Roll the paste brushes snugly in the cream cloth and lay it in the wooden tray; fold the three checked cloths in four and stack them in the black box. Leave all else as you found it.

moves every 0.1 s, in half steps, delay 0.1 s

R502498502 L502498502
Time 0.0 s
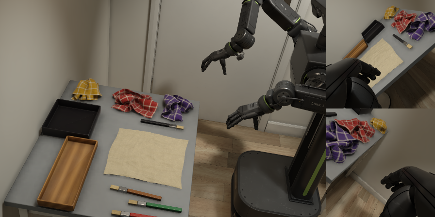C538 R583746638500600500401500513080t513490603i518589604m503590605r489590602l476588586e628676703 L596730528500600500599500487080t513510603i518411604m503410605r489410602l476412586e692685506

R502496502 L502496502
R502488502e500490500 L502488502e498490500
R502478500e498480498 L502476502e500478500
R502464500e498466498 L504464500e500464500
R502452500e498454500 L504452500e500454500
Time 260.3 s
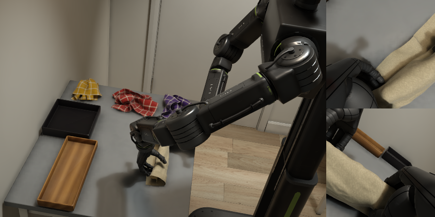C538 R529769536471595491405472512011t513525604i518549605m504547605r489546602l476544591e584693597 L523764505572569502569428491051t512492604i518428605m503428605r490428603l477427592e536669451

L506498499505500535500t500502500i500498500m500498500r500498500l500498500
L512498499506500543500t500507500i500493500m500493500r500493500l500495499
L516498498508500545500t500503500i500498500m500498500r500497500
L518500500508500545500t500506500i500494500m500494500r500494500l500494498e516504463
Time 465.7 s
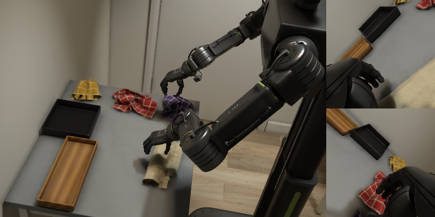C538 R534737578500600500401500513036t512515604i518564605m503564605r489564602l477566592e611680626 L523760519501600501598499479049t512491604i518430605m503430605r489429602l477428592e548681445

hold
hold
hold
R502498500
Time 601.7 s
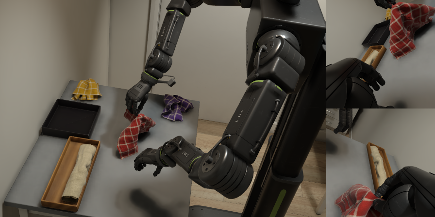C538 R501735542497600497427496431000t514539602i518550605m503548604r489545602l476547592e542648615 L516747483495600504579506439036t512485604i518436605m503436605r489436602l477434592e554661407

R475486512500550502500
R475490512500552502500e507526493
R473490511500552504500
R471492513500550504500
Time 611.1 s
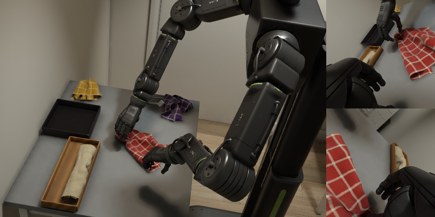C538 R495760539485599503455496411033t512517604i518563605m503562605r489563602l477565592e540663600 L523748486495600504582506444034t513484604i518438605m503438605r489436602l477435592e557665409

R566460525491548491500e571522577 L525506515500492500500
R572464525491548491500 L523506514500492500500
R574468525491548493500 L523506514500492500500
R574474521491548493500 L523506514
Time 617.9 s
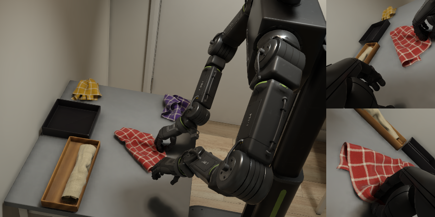C538 R531772533497600495400497499005t513533602i518550604m503552604r489550602l476552592e579693598 L530748476497600507580506440034t513484604i518438605m503437605r489436602l477435592e563658402

R502502502
R504502502t500496501i500502501
Rt499495502i500503501m500502501r500503500l500503500
R504504502t499494502m500501501r500505500l501505500
R506504503t499494502i500503501m500501501
Rt499497501i500502501m500502501r500498500l500499500
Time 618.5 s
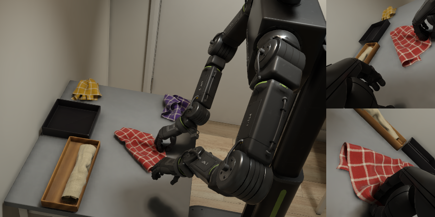C538 R531772533497600495400497499008t513531603i517551605m503552604r489552602l477553592e579693598 L530748476497600507580506440034t513484604i518438605m503437605r489436602l477435592e563658402

Rt500505499i500498500m500499500r500496500l500496500
R506504503t501512496i500493498m500497499r500496500l500496500
Rt502516494i500491497m500495499l500497500
Rr500498500
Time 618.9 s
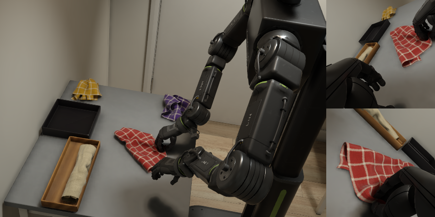C538 R531772533497600495400497499000t514536602i518548604m503550604r489548602l477550592e579693598 L530748476497600507580506440034t513484604i518438605m503437605r489436602l477435592e563658402

Rt501512495i499493497l500498500
R506502501i499492497m500496499r500498500
hold
Rt501512494
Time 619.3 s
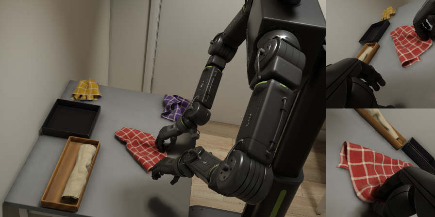C538 R531772533497600495400497499000t513537602i517548604m503550604r489546602l477548592e579693598 L530748476497600507580506440034t513484604i518438605m503437605r489436602l477435592e563658402

R504504502m501496499l500499500
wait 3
R504504500
hold
hold
R502500500e484494502
Re457484504
Re434474501
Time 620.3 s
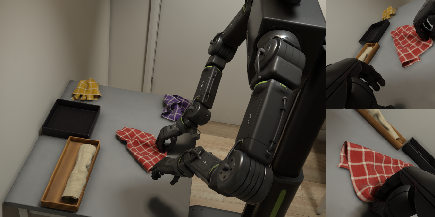C538 R531772533497600495400497499000t514537602i517548604m504550604r489546602l477547592e579693598 L530748476497600507580506440034t513484604i518438605m503437605r489436602l477435592e563658402

Re420466498
Rm500496499e414460491
Re413458485
R502496504e431464487
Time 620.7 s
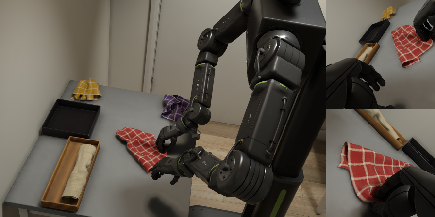C538 R531772532497600494400497499000t514537602i517548604m503549604r489546602l477547592e568689598 L530748476497600507580506440034t513484604i518438605m503437605r489436602l477435592e563658402

R504492504r500499500e457476492
R504484502i500491497
R504476500
R502468498t501513494
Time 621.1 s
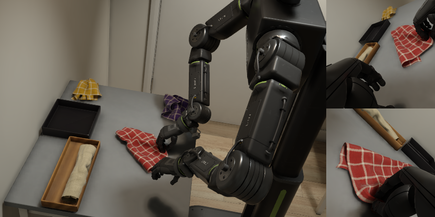C538 R532771533497600495400497499000t514537602i518548604m503549604r489545602l477547592e559684597 L530748476497600507580506440034t513484604i518438605m503437605r489436602l477435592e563658402

R500464498
R498456496l500499500
R497448494502504498500m500496498e483484508
R493436487e477480506
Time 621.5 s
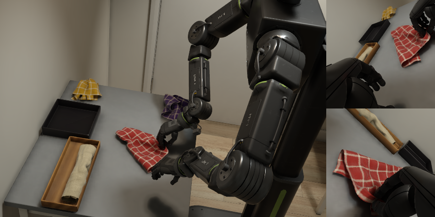C538 R531765532497600495400497499000t514537602i518548604m503549604r489545602l477546592e558683599 L530748476497600507580506440034t513484604i518438605m503437605r489436602l477435592e563658402

R488426483502506498500e474478503
R484418478e472476501
R480414478500506500500e462470496
R481416472500506500500e420436474
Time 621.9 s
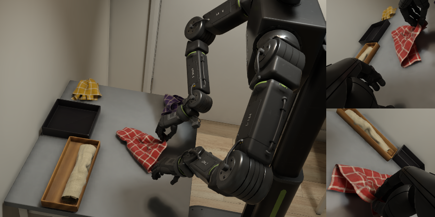C538 R529753529498600496400498502000t514537602i518548604m503549604r489545602l477546592e555679600 L530748476497600507580506440034t513484604i518438605m503437605r489436602l477435592e563658402

R482422474500506498500e370378433
R482428482502506498500e362352416
R479432490504506498500e384352414
R480434494506506499500e419374428
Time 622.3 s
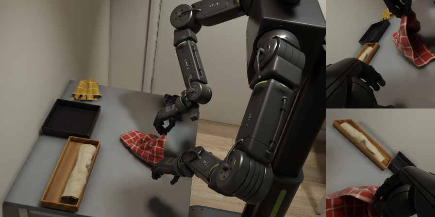C538 R526741525498600495400499505000t514537602i518548604m503549604r489545602l477546592e539665593 L530748476497600507580506440034t513484604i518438605m503437605r489436602l477435592e563658402

R483432490506506499500e444394440
R485434488504506498500e461410452
R485436486504506498500e470418461
R485438484e477426466
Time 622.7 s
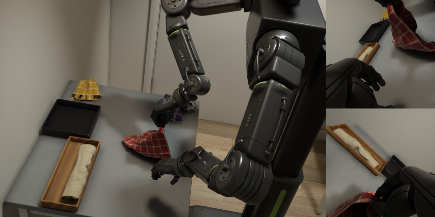C538 R523731523499600497400499509000t514537602i518548604m503549604r489545602l477546592e528647583 L530748476497600507580506440034t513484604i518438605m503437605r489436602l477435592e563658402

R483440484504504498500e483434472
R485442484502506498500e488442477
R485444484502506498500e490444479
R487450489e492442475
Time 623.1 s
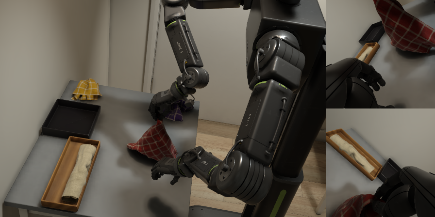C538 R520721520500600499401500511000t514537602i518548604m503549604r489545602l477546592e525637578 L530748476497600507580506440034t513484604i518438605m503437605r489436602l477435592e563658402

R493466493502502498500e496462481
Re497476490
hold
hold
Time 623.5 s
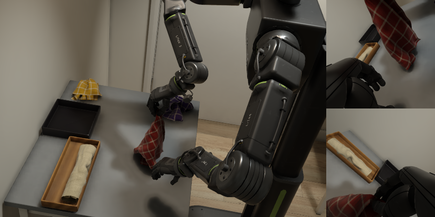C538 R519716519500600500401500513000t514537602i518548604m503549604r489545602l477546592e524630575 L530748476497600507580506440034t513484604i518438605m503437605r489436602l477435592e563658402

hold
hold
hold
hold
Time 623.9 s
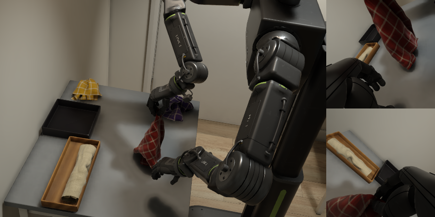C538 R519716519501600500401501513000t514537602i518548604m503549604r489545602l477546592e524629575 L530748476497600507580506440034t513484604i518438605m503437605r489436602l477435592e563658402

hold
R504500502
hold
hold
hold
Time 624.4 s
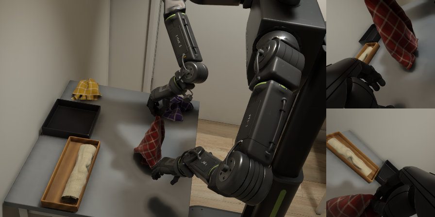C538 R519716519501600500401501513000t514537602i518548604m503549604r489545602l477546592e524629575 L530748476497600507580506440034t513484604i518438605m503437605r489436602l477435592e563658402

hold
hold
R498510518498496502500 L500498502500496502500
R495520532496490502500 L499498506500490502500
R491530545496486502500 L499498510500486500500
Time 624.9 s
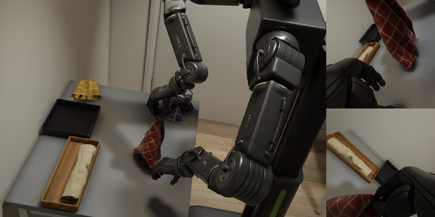C538 R519717520500600500401500512000t514537602i518548604m503549604r489545602l477546592e524629575 L530748476497600507580507441034t513484604i518438605m503437605r489436602l477435592e563658402

R491534551496484502500e508516557 L499498512500484500500
R491538553496484502500e515532572 L499498514500484500500
R489542553496484502500e520542578 L498498516500482500500
R488550555494486501500e529554589 L498500518500482500500
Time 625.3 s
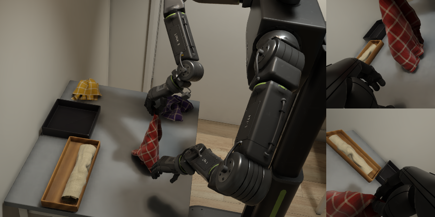C538 R517722527500600498400500503000t514537602i518548604m503549604r489545602l477546592e525632584 L530748477496600506585507448034t513484604i518438605m503437605r489436602l477435592e563660403

R488554557494486499500e541566595 L500500522498480500500
R488558559494486499500e549568595 L497502526498478500500
R486564563494486501500e557570592 L499504530498478500500
R486568563494488501500e564570587 L499504534500478500500
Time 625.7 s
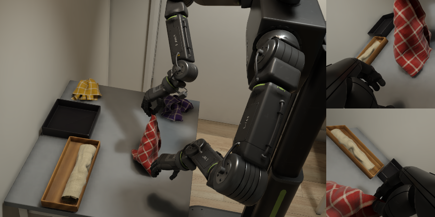C538 R514731535501600495400500495000t514537602i518548604m503549604r489545602l477546592e530641598 L529748481496600506590506457034t513484604i518438605m503437605r489436602l477435592e563664405

R486570565494488501500e568568579 L498506536500478498500
R486570563494488501500e569564569 L498506538500478498500
R486570563494488501500e563552556 L498506538498478498500i500499500r500501500l500501500
R486566561494490499500 L498506538498476500500t500495500i500501500m500501500
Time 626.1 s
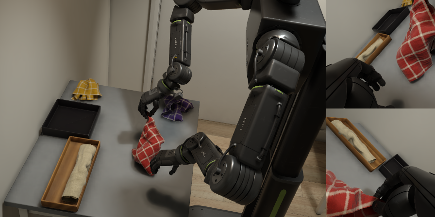C538 R512742545501600491401500488000t514537602i518548604m503549604r489545602l477546592e540652610 L528749486496600505595505469034t513484604i518438605m503437605r489437602l477435592e562670410

R486564561492492499500 L498506540500476500500t500499500
R486562559492492499500 L498506542500474500500t500496500i500502500
R486560557494494499500 L498506542500474500500t500501500m500501500r500501500
R486558557494494499500 L498506544500474500500t500497500l500501500
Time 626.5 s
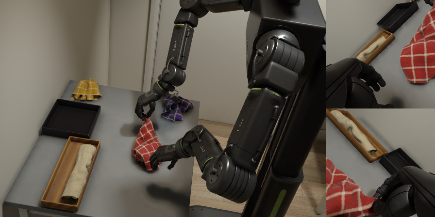C538 R509753554502599487401500483000t514537602i518548604m503549604r489545602l477546592e547658616 L528750493496600504598505482030t513481604i518439605m503438605r489437602l477436592e561676416

R486558555494494499500 L495506546500476502500t500501500i500499500m501500500r500501500
R485556555494494499500 L495506548500476502500i500500501m500501500
R485552553494494499500e522528500 L495508546500476502500
R490538539e514522497 L497506534500482500500i500501500
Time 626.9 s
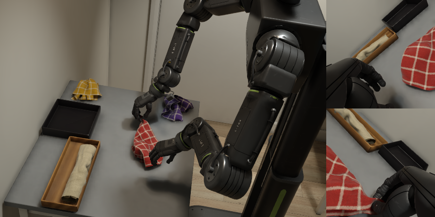C538 R507762563503599484402500480000t514537602i518548604m503549604r489545602l477546592e552662618 L527752500495600503600505495030t513482604i518439606m503439605r489438602l477436592e562683424

R496522522e508512497
L501500508
hold
hold
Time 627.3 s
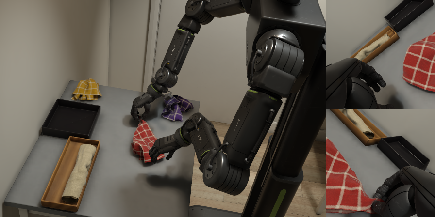C538 R505766567504598483402500479000t514537602i518548604m503549604r489545602l477546592e554665617 L526752503495600503600505501030t513482604i518440605m503439605r489438602l477436592e562687429

hold
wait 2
L500498498
R500498498 L500498496
hold
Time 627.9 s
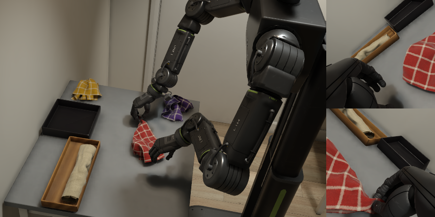C538 R505766566504598483402500479000t514537602i518548604m503549604r489545602l477546592e554665617 L526752503495600503600505501030t513482604i518440605m503439605r489438602l477436592e562687430

hold
R502498498
hold
L502500500
R502498500
R502498500500496500500 L503500506500496500500
R502500500500490500500 L504500520500486500500e513522529
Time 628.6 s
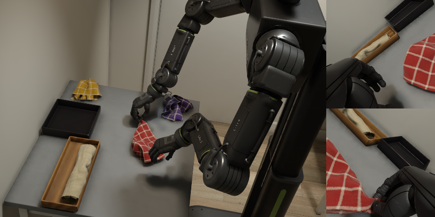C538 R505766566504598483402500479000t514537602i518548604m503549604r489545602l477546592e554665617 L526752503495600503600505501030t513482604i518440605m503439605r489438602l477436592e562687429

R502500500500486500500 L505502533500478500500e537540548
R502502500500484500500 L506504543500474498500e574554568
R502502500500482500500 L508506543500472498500e603558581
R502500500500482500500 L510508539500470498500e614554590
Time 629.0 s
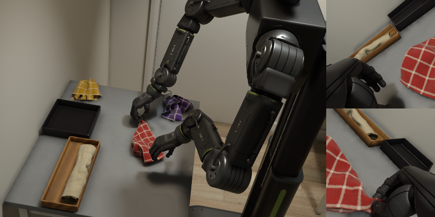C538 R505766566505598483404500473000t514537602i518548604m503549604r489545602l477546592e554665617 L526753507495600503599504510030t513482604i518440605m503439605r489438602l477436592e567692435

R502500498500480500500 L509510535500470500500e603542593
R502500500500480500500 L507512533500470500500e585532591
R500500500500480500500 L503514532500472500500e562522587
R500500500500482500500 L501516532502474500500e544514581
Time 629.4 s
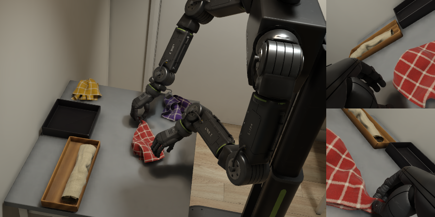C538 R505766566506598484407500463000t514537602i518548604m503549604r489545602l477546592e553664617 L527754513496600503597503526030t513482604i518440605m503439605r489438602l477436592e583699449

R500500500500482500500 L499516534502474500500e528510577
R500500498500482500500 L497518534502474500500e519506574
R502498498500484500500 L497516528502478500500e510504561
R502498498 Le504502539
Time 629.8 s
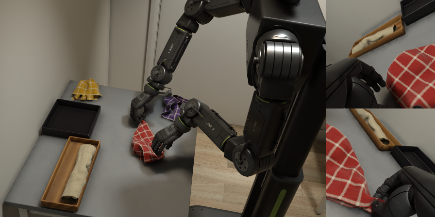C538 R505766566508598484411500454000t514537602i518548604m503549604r489545602l477546592e553664617 L527757519496600503592503540030t513482604i518440605m503439605r489438602l477436592e589701462

hold
hold
L500500498
hold
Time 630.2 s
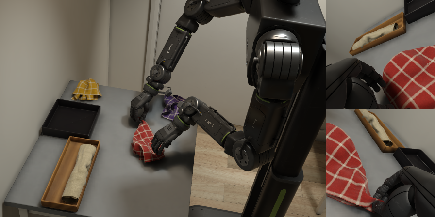C538 R505766566509598485414500450000t514537602i518548604m503549604r489545602l477546592e553664617 L526758521496600503589502545030t513482604i518440605m503439605r489438602l477437592e589702466

hold
hold
L492506499500496500500r500501500l500501500
L484514500500494500500e497500526
L480522502500490500500t500496500i500502500m500501500e499498534
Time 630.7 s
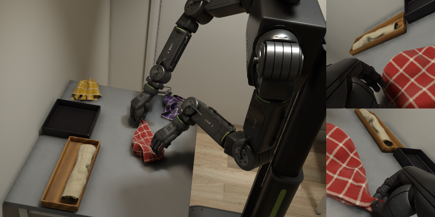C538 R505766566509598485414500450000t514537602i518548604m503549604r489545602l477546592e553664617 L525759521496600503589503546030t513482604i518440605m503439605r489439602l477437592e589702466

L480524502500490500500t500499500i500501500e500498538
L486526503500490500500t500496500i500502500m500501500l499501500
L490526501500490500500t500501500i500499500
L494526499i500499500l500501500
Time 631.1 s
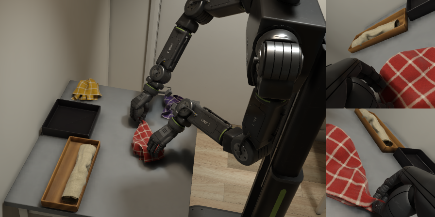C538 R505766566509598485413500450000t514537602i518548604m503549604r489545602l477546592e553664617 L522763522496600503586502550026t513479604i518441605m503440605r489439602l477438592e589701472

L498526500i500499500
L500526498
L500524498e484500500
L500524498e482500498
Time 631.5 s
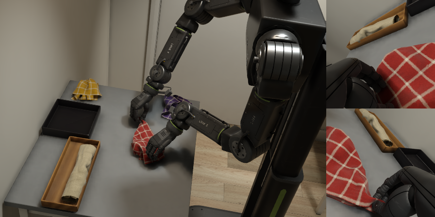C538 R505766566509598485414500450000t514537602i518548604m503549604r489545602l477546592e553664617 L522767522496600502585502552028t513481604i518440605m503441605r489439602l477438592e588701474

L500524498
L502518498
hold
hold
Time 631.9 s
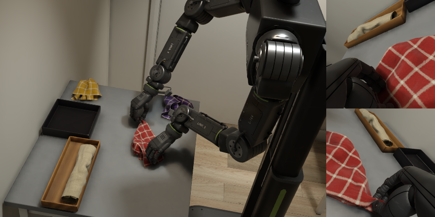C538 R505766566509598485413500450000t514537602i518548604m503549604r489545602l477546592e553664617 L521770522496600502585502552028t513481604i518440605m503441605r489439602l477438592e585701474

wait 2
L500500498
L500502498
L500504498
L502504498
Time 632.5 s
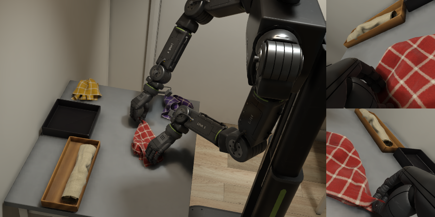C538 R505766566509598485413500450000t514537602i518548604m503549604r489545602l477546592e553664617 L521771522496600502585502552028t513481604i518440605m503441605r489439602l477438592e585701474

L502504498
L502506498
hold
L500504498
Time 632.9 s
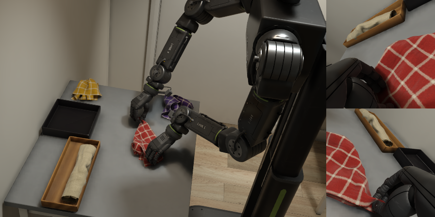C538 R505766566509598485413500450000t514537602i518548604m503549604r489545602l477546592e553664617 L522772522496600503585502552028t513481604i518440605m503441605r489439602l477438592e585701475

Lt500497500i500501500r500505500l500504500
L502504498t501489498i500505499m500502499r500506500l500505500
Lt502482495i500509498m500505499
Lt502481494i500510498m500506499r500503500l500503500
Li500508498r500503500l500503500
